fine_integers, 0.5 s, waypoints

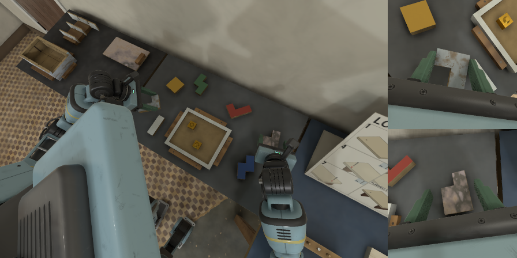R 622 -255 56, 71 17 -69, 24 -97 0, 75. L 538 219 69, 38 -43 -82, -75 -66 0, 58. Base. Camera 370 -159 746, 21 24 -95, 52 -85 -10
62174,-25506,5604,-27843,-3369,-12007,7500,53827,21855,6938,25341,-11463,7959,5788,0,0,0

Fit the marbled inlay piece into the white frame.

62183,-25509,5625,-27840,-3369,-12006,7500,53252,17626,6901,20011,-17568,6332,4900,4,5,0
